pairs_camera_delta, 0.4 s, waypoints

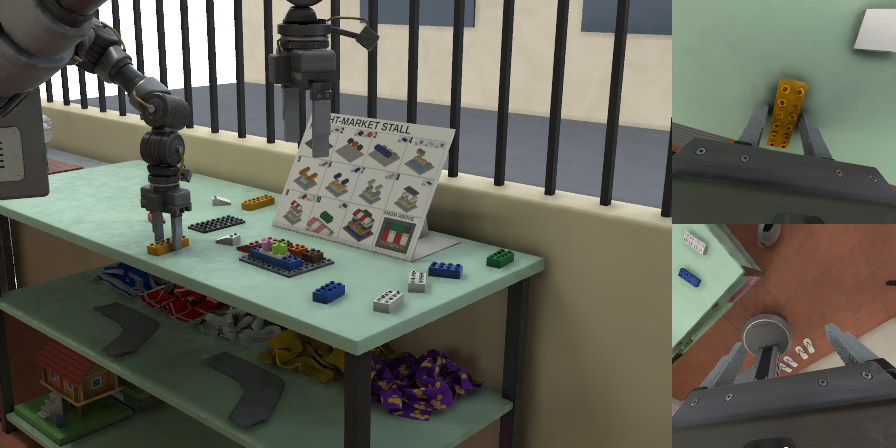R -41 -112 1109, 0 96 27, 35 26 -90, 110. L -371 38 1834, 0 96 28, 82 16 -55, 44. Base. Camera 560, 0 -96 -27

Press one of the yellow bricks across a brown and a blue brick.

R: position x=+0 y=+1 z=+0 | L: position x=+1 y=-1 z=+0 rotation rx=+0.0 ry=-0.5 rz=-0.3 grip=-39 | base forward=-1 left=+0 turn_left=+0.0
